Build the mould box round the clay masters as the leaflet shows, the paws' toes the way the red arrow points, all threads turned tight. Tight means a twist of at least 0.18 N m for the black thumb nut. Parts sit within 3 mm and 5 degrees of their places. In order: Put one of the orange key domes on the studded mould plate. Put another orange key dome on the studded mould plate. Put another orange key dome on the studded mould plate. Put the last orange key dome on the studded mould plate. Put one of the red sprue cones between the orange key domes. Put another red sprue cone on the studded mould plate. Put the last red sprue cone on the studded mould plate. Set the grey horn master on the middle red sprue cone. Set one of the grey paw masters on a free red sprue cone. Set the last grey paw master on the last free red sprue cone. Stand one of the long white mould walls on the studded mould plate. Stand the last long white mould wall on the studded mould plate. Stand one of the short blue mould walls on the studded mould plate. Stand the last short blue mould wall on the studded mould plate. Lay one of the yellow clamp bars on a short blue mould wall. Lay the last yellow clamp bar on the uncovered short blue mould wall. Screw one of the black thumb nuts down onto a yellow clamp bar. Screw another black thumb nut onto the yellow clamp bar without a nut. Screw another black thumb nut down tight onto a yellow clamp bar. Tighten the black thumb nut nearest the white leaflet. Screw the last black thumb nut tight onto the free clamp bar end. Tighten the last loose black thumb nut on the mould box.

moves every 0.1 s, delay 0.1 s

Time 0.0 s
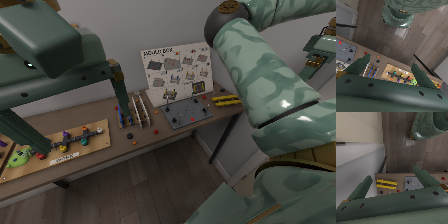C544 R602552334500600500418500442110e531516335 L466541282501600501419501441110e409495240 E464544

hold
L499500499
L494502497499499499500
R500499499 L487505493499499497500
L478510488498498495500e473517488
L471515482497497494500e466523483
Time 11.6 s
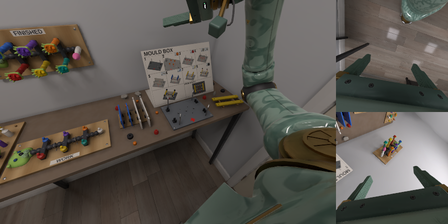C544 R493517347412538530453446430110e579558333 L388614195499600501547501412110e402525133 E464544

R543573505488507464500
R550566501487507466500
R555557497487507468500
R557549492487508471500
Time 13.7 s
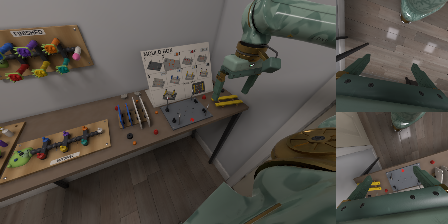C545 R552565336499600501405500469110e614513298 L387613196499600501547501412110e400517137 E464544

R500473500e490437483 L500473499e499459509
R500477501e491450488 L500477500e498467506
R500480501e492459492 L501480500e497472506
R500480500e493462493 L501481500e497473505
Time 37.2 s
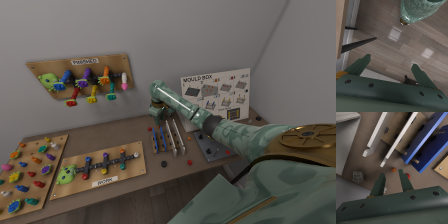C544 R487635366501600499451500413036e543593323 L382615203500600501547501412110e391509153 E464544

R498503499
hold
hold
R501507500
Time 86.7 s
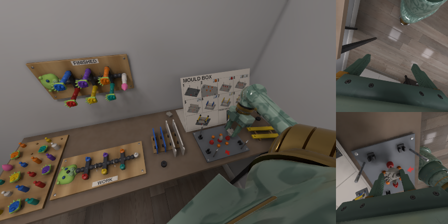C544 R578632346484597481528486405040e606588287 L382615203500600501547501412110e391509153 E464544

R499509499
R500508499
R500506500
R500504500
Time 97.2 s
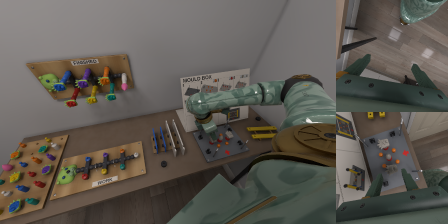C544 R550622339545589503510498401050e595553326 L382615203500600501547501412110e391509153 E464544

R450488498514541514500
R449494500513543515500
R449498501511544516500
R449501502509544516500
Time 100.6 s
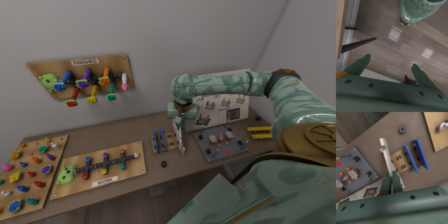C544 R515610338499600500401499511005e587551331 L382616203500600501547501412110e391509153 E464544

R555495510499541499500
R555505515500542499500
R553514517500540499500
R550520518500537500500
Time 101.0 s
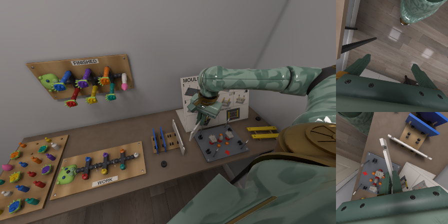C544 R541608343500600500430500572005e608541314 L382615203500600501547501412110e391509153 E464544

R545528518501534500500
R539533517501529499500
R529532513500517499500
R519527509500506500500
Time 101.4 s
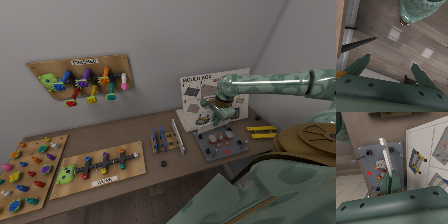C544 R558619349500600500468500595005e612539309 L382615203500600501547501412110e391509153 E464544

R509515505501501500500
R503504501
hold
hold
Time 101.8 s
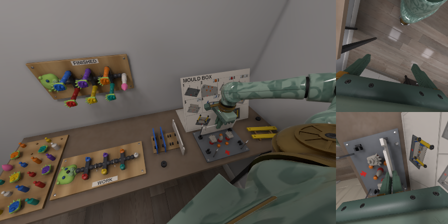C544 R563627352500600500473500596005e612540310 L382615203500600501547501412110e391509153 E464544

hold
hold
R499503499500501499500
R499506498500501498500
R499508499500501498500
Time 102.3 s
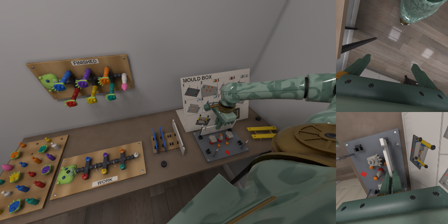C544 R563628352501600500474500597005e612540310 L382615203500600501547501412110e391509153 E464544

R499509500500500498500
R500508499
R500507499501500499500
R499505499
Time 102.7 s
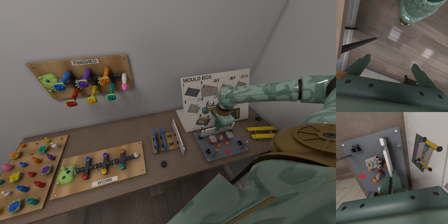C544 R563631351504600500474501597005e610542312 L382615203500600501547501412110e391509153 E464544

R498502499
R499502500500500501500
R500503500499500503500
R501504500499500503500
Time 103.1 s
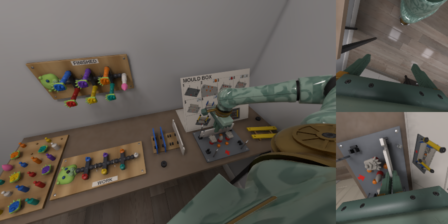C544 R562633351503600501474500597005e610542312 L382615203500600501547501412110e391509153 E464544

R501504500499500502500
R500503500500500501500
hold
hold
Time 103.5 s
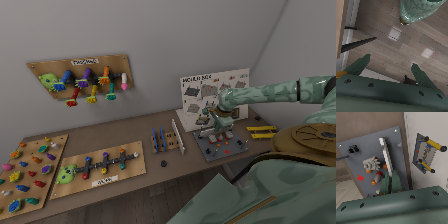C544 R562634352500600500474500597005e610542312 L382616204500600501547501412110e391509153 E464544

R500500500
hold
hold
hold
R500500500500500500511
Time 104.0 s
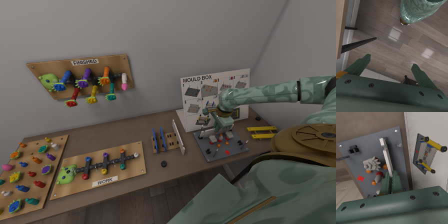C544 R562634352500600500474500597005e610542312 L382615203500600501547501412110e391509153 E464544

hold
hold
hold
hold
R500491500
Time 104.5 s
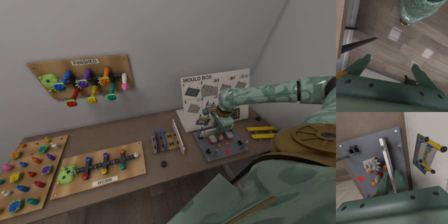C544 R562634352500600500474500597016e610542312 L382615203500600501547501412110e391509153 E464544

R499481499
R492472494500491500500
R483468489500480500500
R471471487500470500500
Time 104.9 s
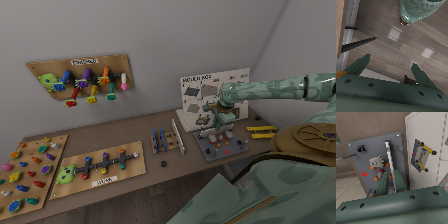C544 R559623349500600500460500592016e612539310 L382615203499600501547501412110e391509153 E464544

R461478486500464500508
R455488488500459500500
R452496492500457500500
R450501494499457500500
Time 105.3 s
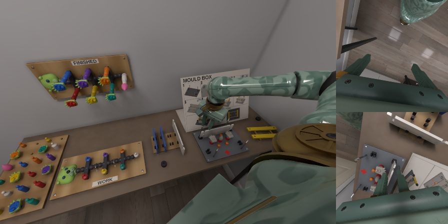C544 R543617345500600500420500560024e608542315 L382615203500600501547501412110e391509153 E464544

R450505495499457500500
R452511496500459501500e462519527
R456516496501463501500e464518522
R465518497501471501500
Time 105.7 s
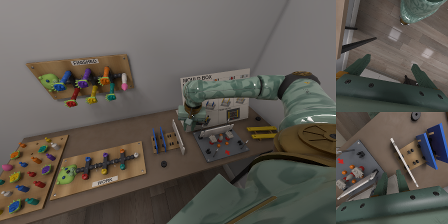C544 R521621343500600500400500501024e593552327 L382615203500600501547501412110e391509153 E464544

R476519497500480500500
R488512498500490500500
R497504499
R500500500500500501500
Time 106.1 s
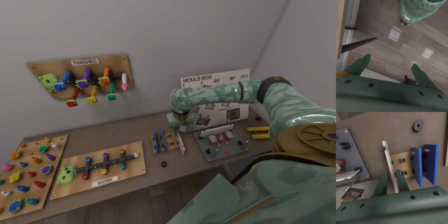C544 R513627342501600500403501476024e582558332 L382616203500600501547501412110e391509153 E464544

hold
hold
R501508502
R502515503500501500500
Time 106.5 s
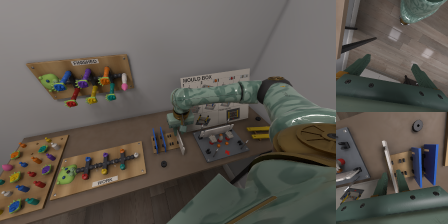C544 R512627342500600500403500476024e583558332 L382616203500600501547501412110e391509153 E464544

R502517502
R501515500
R500508500
R500502499
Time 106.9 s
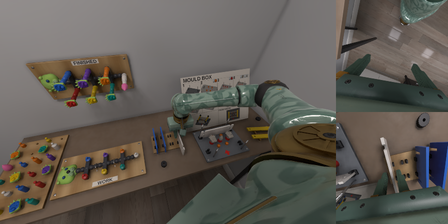C544 R513634343500600500403500477024e582561332 L382616203500600501547501412110e391509153 E464544

hold
R501500500500500500476
hold
hold
hold
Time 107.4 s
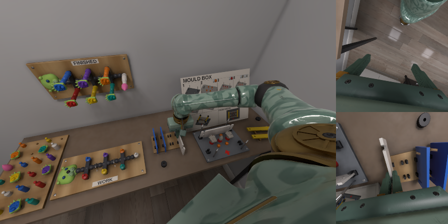C544 R513635343500600500403500477005e582561332 L382616203500600501547501412110e391509153 E464544

hold
hold
R500487500
R501474499501502500500
R507464494500510500500
